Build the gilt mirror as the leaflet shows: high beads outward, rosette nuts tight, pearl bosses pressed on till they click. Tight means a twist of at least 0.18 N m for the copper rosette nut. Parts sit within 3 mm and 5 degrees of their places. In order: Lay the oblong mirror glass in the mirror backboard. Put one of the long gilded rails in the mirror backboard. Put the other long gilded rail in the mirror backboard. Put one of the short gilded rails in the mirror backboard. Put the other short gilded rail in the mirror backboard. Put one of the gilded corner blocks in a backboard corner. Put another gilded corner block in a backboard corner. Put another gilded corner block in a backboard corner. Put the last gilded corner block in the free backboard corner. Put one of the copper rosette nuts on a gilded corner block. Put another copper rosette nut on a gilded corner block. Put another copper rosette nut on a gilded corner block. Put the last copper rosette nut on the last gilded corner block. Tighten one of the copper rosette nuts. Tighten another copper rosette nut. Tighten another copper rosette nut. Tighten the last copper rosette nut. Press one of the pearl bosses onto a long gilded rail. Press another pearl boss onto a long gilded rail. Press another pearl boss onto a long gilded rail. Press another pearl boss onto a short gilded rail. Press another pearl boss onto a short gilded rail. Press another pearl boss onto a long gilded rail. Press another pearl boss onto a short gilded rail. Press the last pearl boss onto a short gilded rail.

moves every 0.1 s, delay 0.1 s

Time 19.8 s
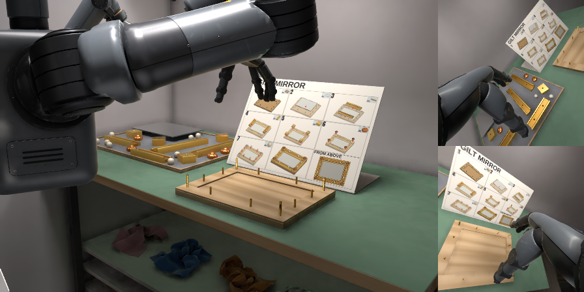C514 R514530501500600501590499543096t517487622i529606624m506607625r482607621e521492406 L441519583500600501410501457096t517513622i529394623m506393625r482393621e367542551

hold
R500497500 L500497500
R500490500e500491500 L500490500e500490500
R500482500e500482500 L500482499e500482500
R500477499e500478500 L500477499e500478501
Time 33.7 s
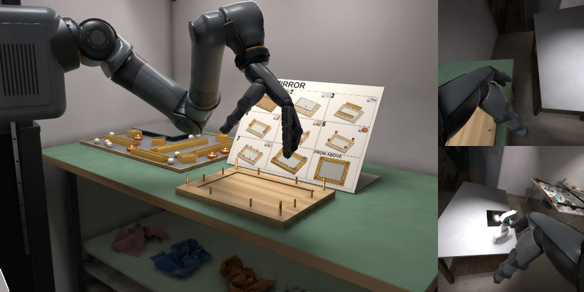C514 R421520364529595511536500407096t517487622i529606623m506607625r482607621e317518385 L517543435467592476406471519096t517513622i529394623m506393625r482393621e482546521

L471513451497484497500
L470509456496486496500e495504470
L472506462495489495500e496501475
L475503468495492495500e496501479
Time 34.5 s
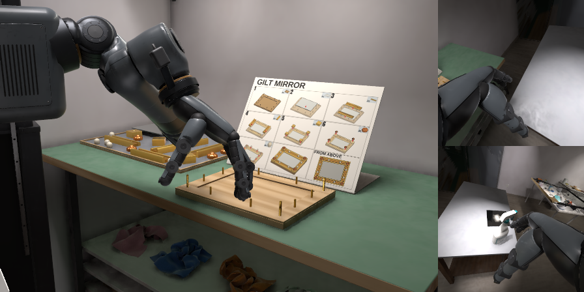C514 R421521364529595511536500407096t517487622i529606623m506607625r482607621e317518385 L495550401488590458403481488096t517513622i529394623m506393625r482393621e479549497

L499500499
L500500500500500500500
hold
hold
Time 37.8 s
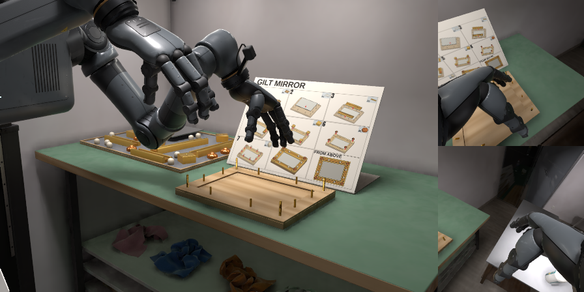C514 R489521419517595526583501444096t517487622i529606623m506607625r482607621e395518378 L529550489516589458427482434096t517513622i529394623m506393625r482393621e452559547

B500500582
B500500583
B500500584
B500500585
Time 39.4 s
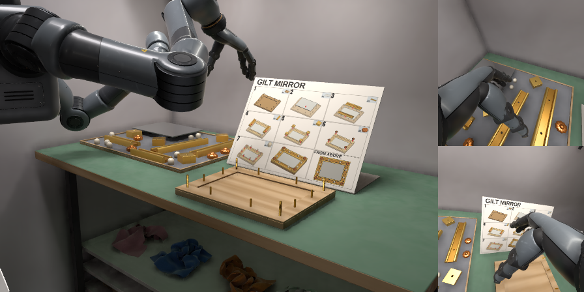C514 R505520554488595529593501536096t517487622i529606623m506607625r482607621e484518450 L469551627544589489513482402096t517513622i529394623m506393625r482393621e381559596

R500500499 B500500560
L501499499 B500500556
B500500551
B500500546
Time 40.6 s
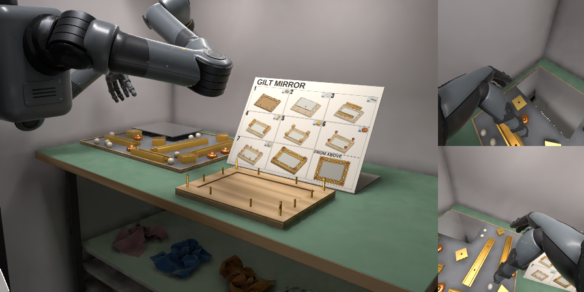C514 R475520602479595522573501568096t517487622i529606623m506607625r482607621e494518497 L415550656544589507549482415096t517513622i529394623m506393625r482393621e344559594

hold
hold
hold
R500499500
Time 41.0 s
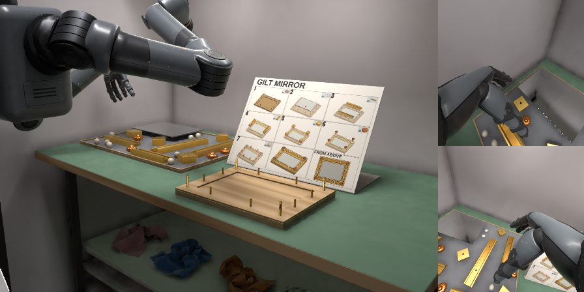C514 R474521603478595522573501569096t517487622i529606623m506607625r482607621e494518498 L414550656544589507550482415096t517513622i529394623m506393625r482393621e344559594

hold
hold
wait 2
Lm500513500r500505501
Lm500539491r502527499
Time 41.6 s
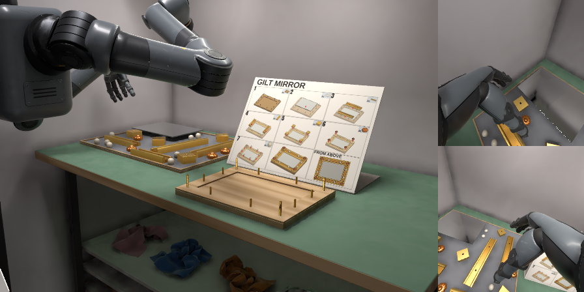C514 R474520603478595522573501568096t517487622i529606623m506607625r482607621e494518498 L414550656544589507550482415096t517513622i529394623m506393625r482393621e344559594

Li500501500m500556469r505559478
Lm500545455r504557453
Lm500522462r502533450
hold
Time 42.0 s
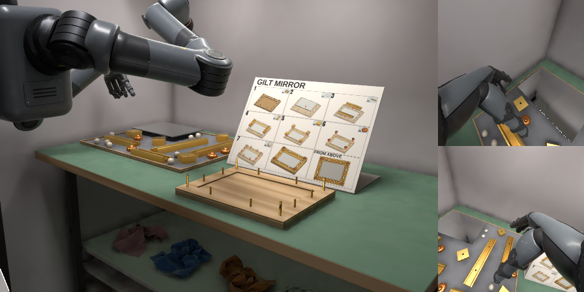C514 R474520603478595522573501568096t517487622i529606623m506607625r482607621e494518498 L414550656544589507550482415073t517513622i529395624m506451594r487452598e344559594

hold
Lr500500497
hold
Rm500487500r500495501
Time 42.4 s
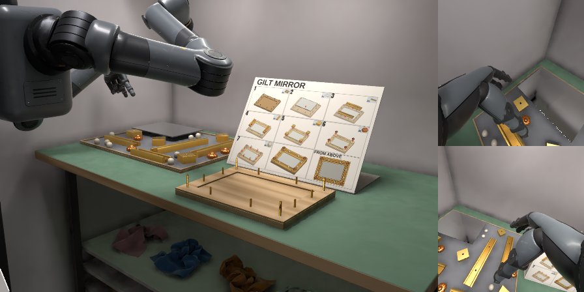C514 R474520603478595522573501568096t517487622i529606623m506607625r482607621e494518498 L414550656544589507550482415071t517513622i529395624m506457575r487460567e344559594

Rm500461491r502473499
Ri500499500m500444469r505441478
Rm500455455r504443453
Rm500478462r502467449
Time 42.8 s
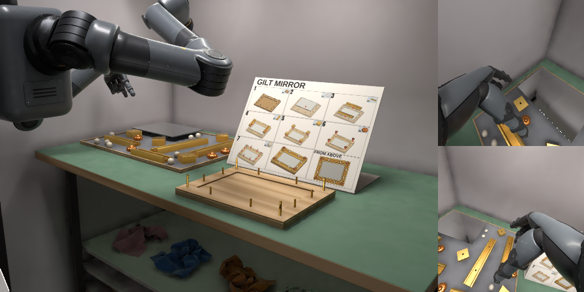C514 R474520603478595522573501568076t517487622i529605624m506555604r486558609e494518498 L414551656544589507550482415071t517513622i529395624m506457575r487460567e344559594

hold
Rr500500490
Rr500500498
R500500504r500500499 L502500503
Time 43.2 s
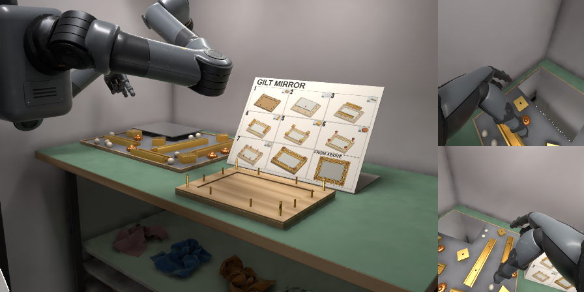C514 R474520603478595522573501568071t517487622i529605623m506543575r487540568e494518498 L414551656544589507550482415071t517513622i529395624m506457575r487460567e344559594

R501500516 L505500512499498500500
R501500529 L510500522499497500500
R502501542 L515501533498496500500
R502501550 L518502539498495500500
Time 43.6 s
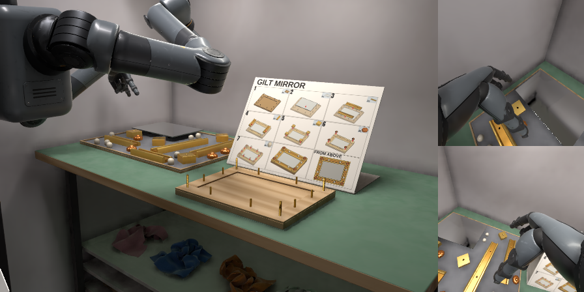C514 R475520612478595522573501569071t517487622i529605623m506543575r487540567e493517504 L417550663544590507552481417071t517513622i529395624m506457575r487460567e347557596

R502501553 L520505541498495499500
R502505552 L519511539498495499500
R502514549 L516521534499495499500
R502526544 L513532527499496500500e509489506
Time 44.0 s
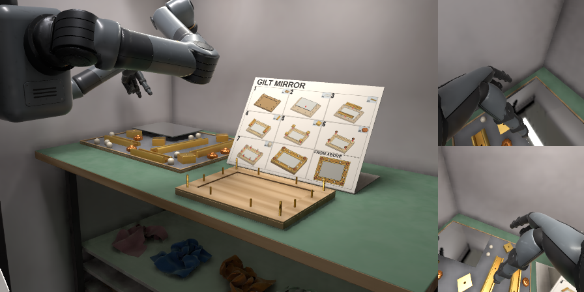C514 R476522635478595521573502569071t517487622i529605623m506543575r487540567e487514523 L425554681544590507559478422071t517513622i529395623m506457575r487460567e357547603

R501537536 L509539518500497500500
R501544528e486511512 L504539510
R501549520e488515507 L502532503
R500552513e489519504 L500521500
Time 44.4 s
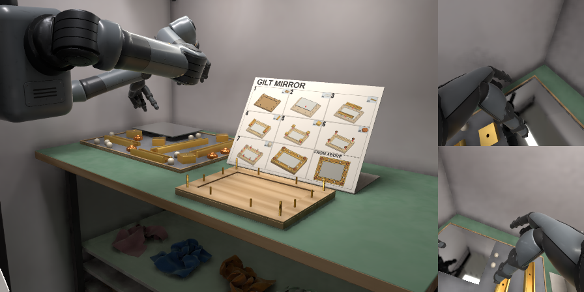C514 R477539650478595521573501569071t517487622i529605623m506543575r487540567e479516533 L428570689543590508561477424071t517513622i529395623m506457575r487460567e360545604

R500554509e490520502 L500510499
R500554507
R500553505 L500500500
R500550502
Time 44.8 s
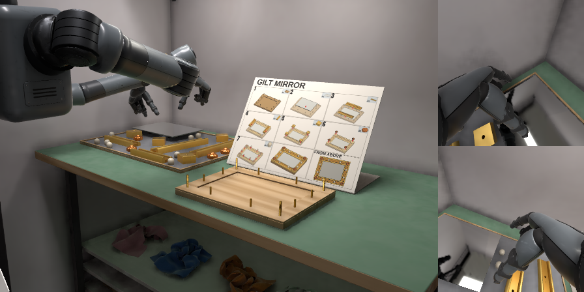C514 R477562654478595522573501569071t517487622i529605623m506543575r487540567e473524535 L429574689543590508561477424071t517513622i529395623m506457575r487460567e359546603

R500541500
R500528500
R500514499
hold
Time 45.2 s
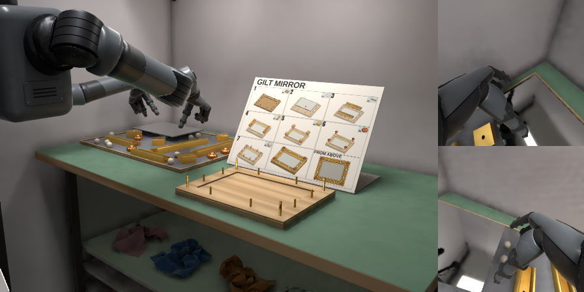C514 R477578655478595522573501568071t517487622i529605623m506543575r487540567e469530536 L429574689543590508561477424071t517513622i529395623m506457575r487460567e359546603

hold
R500501501501501501500 L501502499
R500504502 L502506499
R500509501 L501510499500499499500
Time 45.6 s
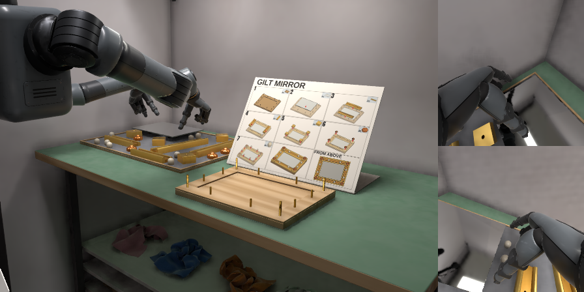C514 R477579655478595523573501568071t517487622i529605623m506543575r487540567e469531535 L429575688543590508561477424071t517513622i529395623m506457575r487460567e360546603

R500513500 L500513499
R500515499 L500515499500500500500
R500515500 L500515499
R500513500 L500513500
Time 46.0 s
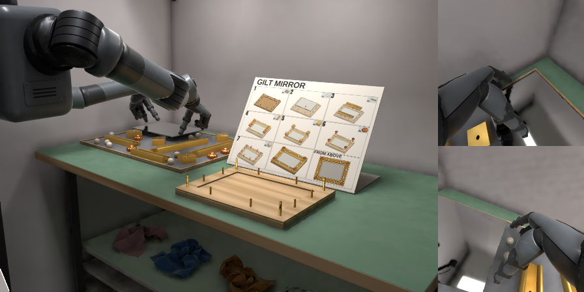C514 R477584655478595523573501568071t517487622i529605623m506543575r487540567e467533536 L429581688544589508561477424071t517513622i529395623m506457575r487460567e360548602

R500510500 L500511500
R500507500 L500508500
R499505500 L500504499
R498503501 L501501499
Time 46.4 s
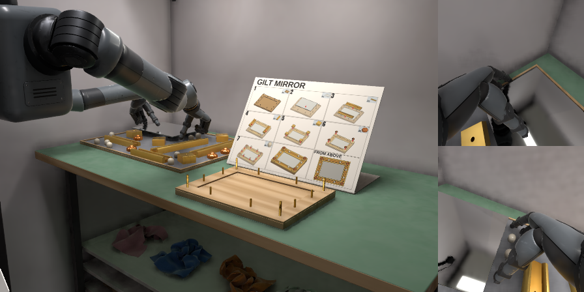C514 R477589655478595523573501568071t517487622i529605623m506543575r487540567e465534536 L429585688544589508561477424071t517513622i529395623m506457575r487460567e360549601

R497501502 L502500498
R496499503 L503500497
R495499504e498496503 L503500497
R495500504 L503500498
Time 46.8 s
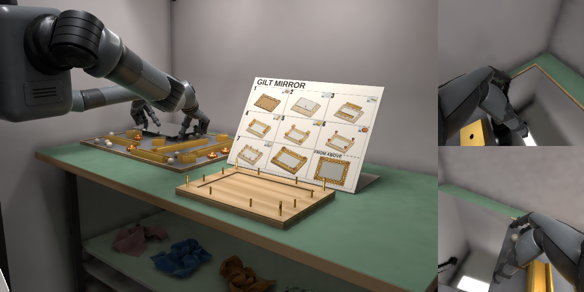C514 R475589656478595523573501568071t517487622i529605623m506543575r487540567e464534537 L430586687544589509561477424071t517513622i529395623m506457575r487460567e360549600

R496499504 L503499498
R495499504 L503499497
R494499504 L503500497
Rt503500500 L503500498i499505502
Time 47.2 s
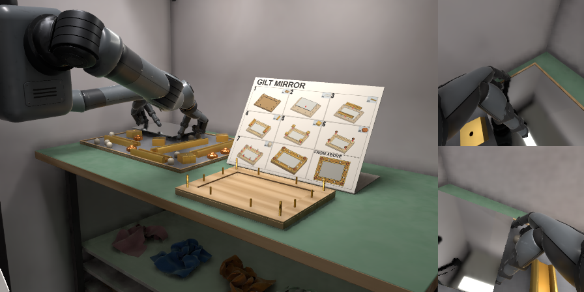C514 R474589658478595523574501568071t515487622i529605623m506543575r487540567e462533539 L431585687544590509562477425073t517513622i529390622m506457575r487460567e360549600

R496499502 Li499507503
Li499509503
Rt504501501 Li499511504
Rt505501501 Li499512504
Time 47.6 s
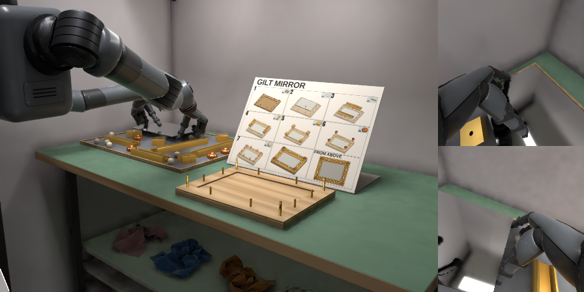C514 R474589658478595523574501568071t515487621i529605623m506543575r487540567e462533540 L431585687544590509562477425074t517513622i530389621m506457575r487460567e361549600

Li499512504
Rt506500500i500499500 Li499513504
Ri500498500 Li498515504
Ri500497501 Li498516504
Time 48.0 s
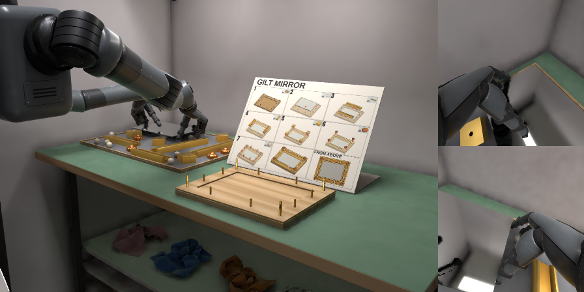C514 R474589658478595523574501568071t515487621i529605623m506543575r487540567e462533539 L431585687543590509562478425073t517513622i529391622m506457575r487460567e361549600

Rt506501501i499496501 Li498517505
Rt507502501i500494502 Li498518505
Ri499493502
Ri499493502
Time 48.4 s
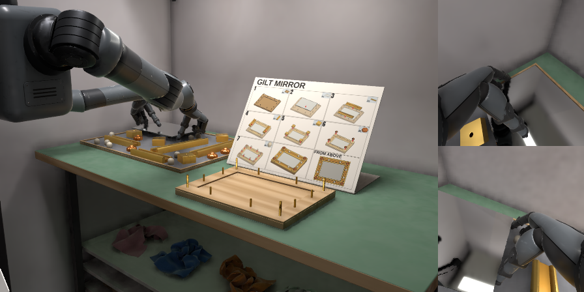C514 R474589658478595523574501568070t515486621i529602624m506543575r487540567e462533539 L430585687543590509562478425072t517513622i529393623m506457575r487460567e360549600

Rt507503501i499494502
Rt508503501i500494501
Rt508502501
Rt508500500 L505500496
Rt507497499
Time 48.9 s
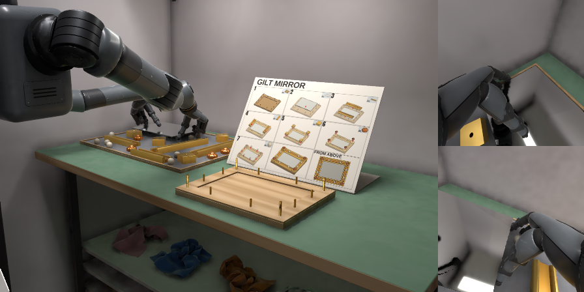C514 R474589658478595523573501568068t516485620i528596626m506543575r487540567e462533539 L430585687543590509562478425071t517513622i529394623m506457575r487460567e360549600

Ri500497501
hold
Rt507499500
hold
Ri500499500
hold
Ri500501500
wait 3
Ri500501499 L505500496499501499500
R496498501 L505499496497501497500
R497498500 L505497496495501495500
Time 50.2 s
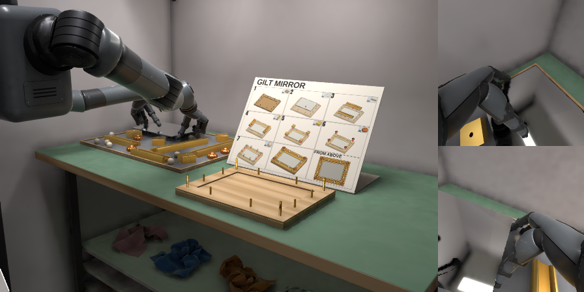C514 R475589658478595523573500568070t517483619i528596626m506543575r487540567e462533539 L430585687543590509562477425071t517513622i529394623m506457575r487460567e361549600

R498498499 L505496497495500494500
R499498499i500499501 L505497497495500494500
R499498499 L504497497495500494500
R499498499 L503497498495500495500
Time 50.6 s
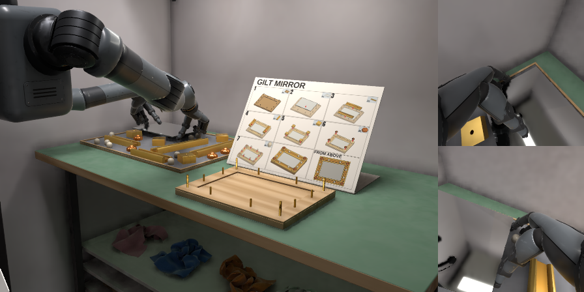C514 R476589657478595523573501568070t517483619i528596626m506543575r487540567e463534538 L431584687550587504561468428070t517513622i529396624m506457575r487460567e361548600

Ri500500499 L501497500496500496500
R498498501t505500500 L500498501497501497500
R498498501i500502499 L499499501498501498500
Rt504501501i500500501 L499500500
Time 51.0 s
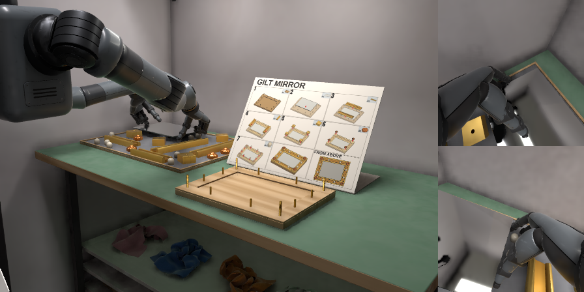C514 R476590656478595523573501568071t518482619i528595626m506543575r487540567e464534537 L431583688554584499560461430069t517513622i529399625m506457575r487460567e361548601

Ri500499501 L500501499
Rt503500500i500499500 L501501498i499508501
R497498502i500501500 L503501497
R496498502t502500500 L504500496
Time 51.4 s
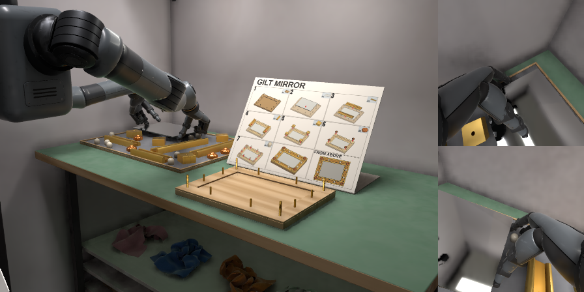C514 R476590656478595523573501568070t518482619i528595626m506543575r487540567e464534537 L430584688555583499560460430067t517513622i528402626m506457575r487460567e360547601

R496498503i500501500 L504500495
R495498503 L504500495
R494497503i500501499 L505500496
R494497504i500502499 L505500496i499510502
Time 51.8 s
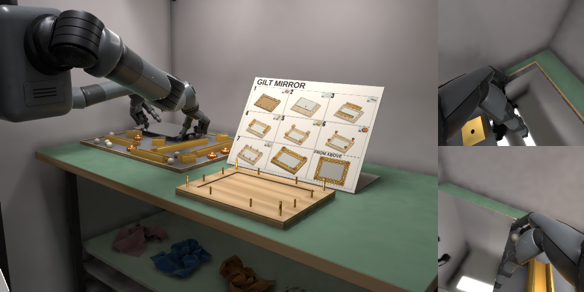C514 R476590656478595523574501568071t516483619i528596626m506543575r487540567e464534538 L431584687555584499560460431068t517513622i528400625m506457575r487460567e361548601

R494497504
Ri500501500
hold
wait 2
Rt505500500
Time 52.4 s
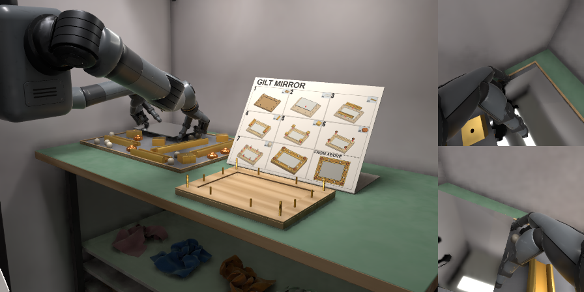C514 R476590657478595523574501568070t515483619i528597626m506543575r487540567e463534538 L431584687555584499560460431069t517513622i529398624m506457575r487460567e361548601

Rt506500500
Ri500499500
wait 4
Rt507499501i500499501
hold
Ri500499500
hold
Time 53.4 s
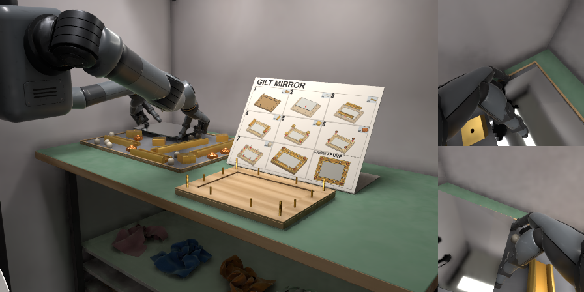C514 R476590657478595523574501568071t516482619i528596626m506543575r487540567e463534538 L431584687555584499560460431070t517513622i529397624m506457575r487460567e361548601

Ri500501499
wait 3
Ri500501500
hold
Ri500500501
Ri500499501
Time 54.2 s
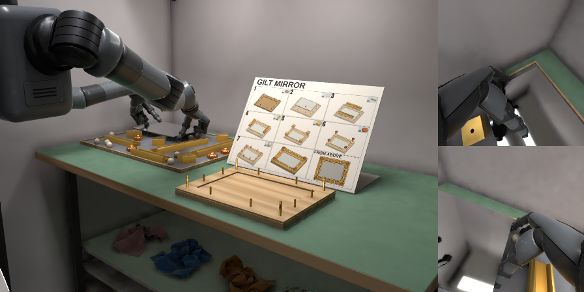C514 R476590657478595523573501568071t516482619i528596626m506543575r487540567e463534538 L431584687555584499560460431070t517513622i529397624m506457575r487460567e361548601

Ri500499500
hold
Ri500501499 L504499496
R494493502i500502499 L504495496
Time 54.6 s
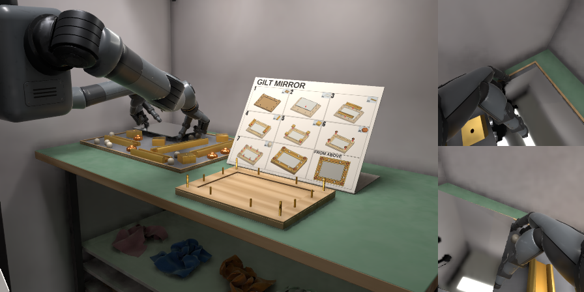C514 R476590657478595523574501568071t516482619i528595626m506543575r487540567e463534538 L431584687555584499560460431070t517513622i529397624m506457575r487460567e361548601

R494488502 L504490496
R494485503i500501500 L504486497
R495484503i500500501 L504486496
R495488503 L504491496
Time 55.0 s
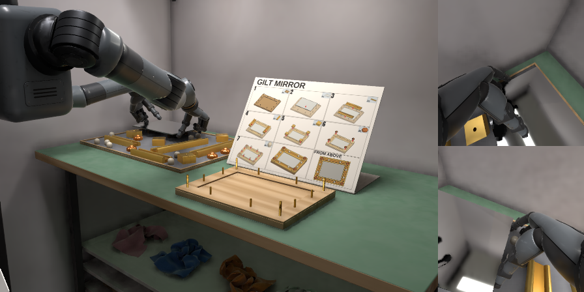C514 R475586657478595523574501568071t516482619i528595626m506543575r487540567e464533538 L431581687555584499560460431070t517513622i529396624m506457575r487460567e361547601

Ri500501500
hold
Ri500502499
Ri500503499
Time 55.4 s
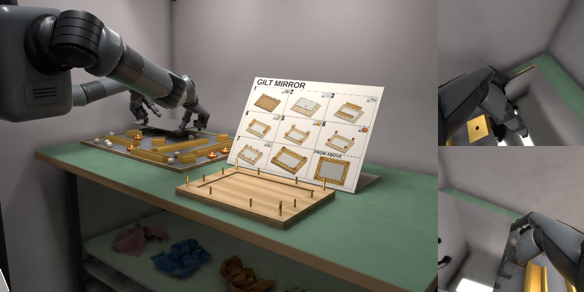C514 R476584657478595523573501568071t516482619i528595626m506543575r487540567e465532538 L431579687555584499560460431070t517513622i529396624m506457575r487460567e361547602

hold
hold
R494495502 L505496497
R494490502e500490502 L505490497e500491501
R495483502e499483502 L504484496e499484501
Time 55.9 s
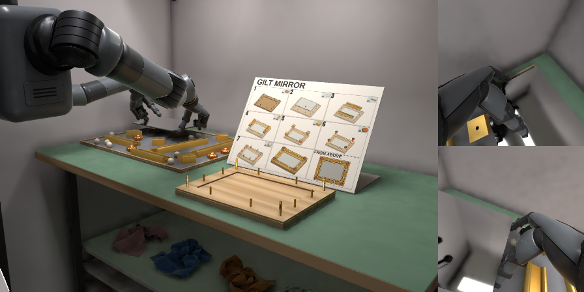C514 R475583657478595523573501568071t516483619i528597626m506543575r487540567e465532538 L431578687555584499560460431070t517513622i529396624m506457575r487460567e361547602

R494477502e498479502 L504479496e500480500
R494474502e499479502 L503475496e501479500
R495471503e499478502 L504472496e502479500
R495473503e499479502 L504476497e502479500
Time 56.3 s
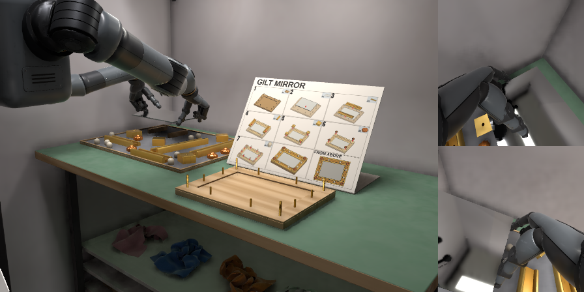C514 R475574657478595523573501568071t516483619i528597626m506543575r487540567e466524538 L431568687555584499560460431070t517513622i529396624m506457575r487460567e361539602

R495476502i500501500e498479502 L504479497e501480500
R494477502e498479502 L504479496e501480499
R495477502e498479502 L504478496e502479499
R495477502e498479502 L504478496e502479499
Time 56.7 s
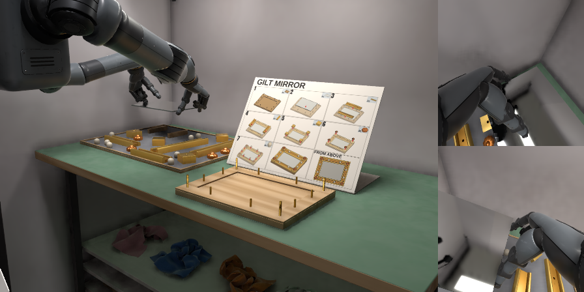C514 R475564657478595523573501568071t516482619i528597626m506543575r487540567e466514537 L431559687555584499560460431070t517513622i529396624m506457575r487460567e361529602

R495477503e498479502 L505478497e501479500
R495478503e498480502 L504480497e501480500
R494478503e498480502 L504480497e501481499
R494478502i500502499e498481502 L504480496e501481499
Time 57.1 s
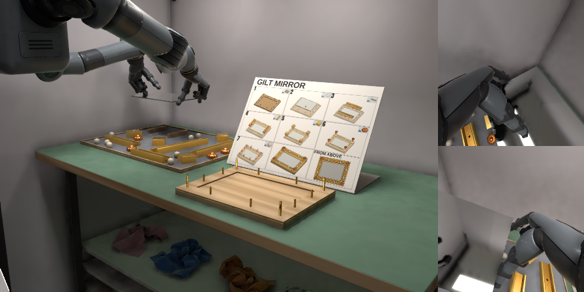C514 R475556657478595523573501568071t516482619i528597626m506543575r487540567e466505538 L431550687555584499560460431070t517513622i529396624m506457575r487460567e361520602

R495477502e498480502 L504479496e501480499
R495476502e498479502 L504478496e501479499
R495477502e498479502 L504478496e502479499
R495478502i500501500e498479502 L504479497e501480499
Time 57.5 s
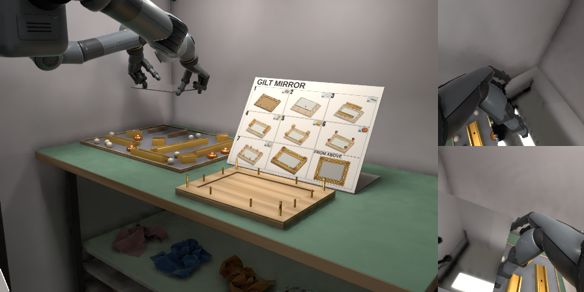C514 R475546657478595523573501568071t516483619i528597625m506543575r487540567e466496538 L431541687555584499560460431070t517513622i529396624m506457575r487460567e361511602

R495481503i500500501e497480502 L504483497e501481499
R495485503e496484503 L504487497e501484499
R494491502e496492502 Le501491499
Ri500500499e498498502 L504498496
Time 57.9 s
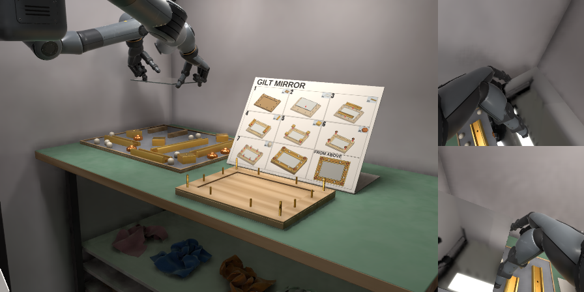C514 R476540657478595523573501568072t517482619i528597626m506543575r487540567e465488538 L431535687555584499560460431070t517513622i529396624m506457575r487460567e361503602

Ri500502499
R495497503i500504498
hold
Rt506500500
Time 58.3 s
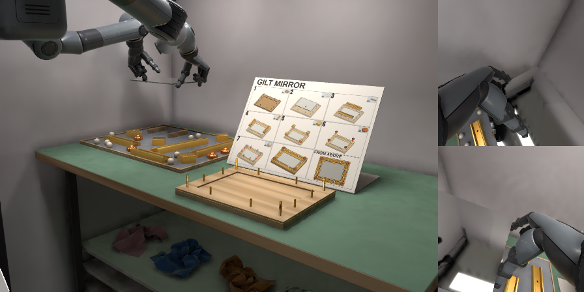C514 R476540657478595522573501568071t517482619i528597625m506543575r487540567e465488538 L431535687555584499560460431070t517513622i529396624m506457575r487460567e361503602

Ri500502500
Ri500500501
Ri500501500 L504498496
R493499497501498501500 L500500489500499499500
R490501491501496501500 L496503479500497499500
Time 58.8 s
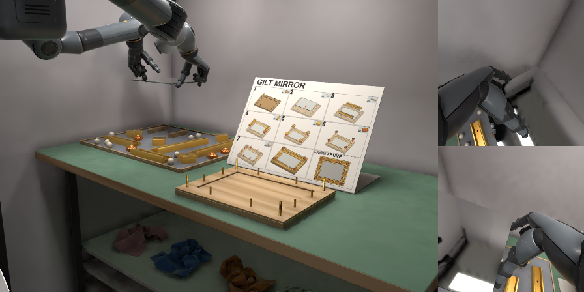C514 R476540657478595522573501568072t517482619i528598626m506543575r487540567e465488538 L431535687555584499560460431070t517513622i529396624m506457575r487460567e361503602

R489503486501496500500 L494506472499496499500
R488504484501495500500i500501500 L493506469500496499500
R486506482500494501500 L491507466500495500500
R486506481500493501500 L490508464499494500500
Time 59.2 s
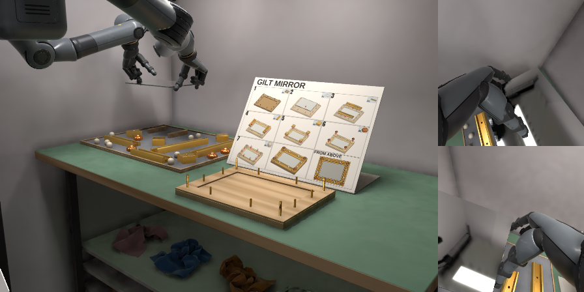C514 R473543651477595521569501573072t517482619i528598626m506543575r487540567e470492531 L427537678555583503565460435070t517513622i529396624m506457575r487460567e356511596

R486507481501492500500t505500500i500500499 L490509463499494499500e480517482
R485507480501493500500 L490509463500494499500e476515484
R484507480501493501500i500501500 L490509463500494499500e482515480
R484507480500492501500i500501500 L490509462499494499500e487515476
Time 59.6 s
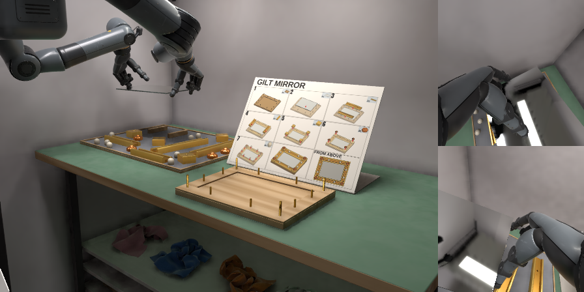C514 R469547641475595519561500580071t517482618i528597625m506543575r487540567e475495522 L421542663554583510571460443071t517513622i529395623m506457575r487460567e347519587

R484508480500492501500i500499501 L491509462499495500500e486513477
R484508480501492501500 L491509463499495500500e481510483
R484508480500493501500i500498500 L491509463499494499500e481509483
R483508480500492501500 L490509463500494499500e485509477
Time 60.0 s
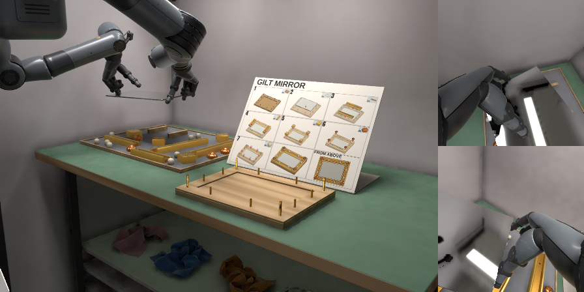C514 R465552632473595516551500586071t517482618i528598626m506543575r487540567e478498513 L415546648553583515577460451071t517513622i529395623m506457575r487460567e339525578

R482507480501492501500i500499500 L490509463500494499500e488509474
R483507480500492500500 L491509462499494499500e489508474
R483508480500492501500i500498501 L492509463499494499500e489506473
R482508480501492501500i500499501 L492509464500494499500e489505473
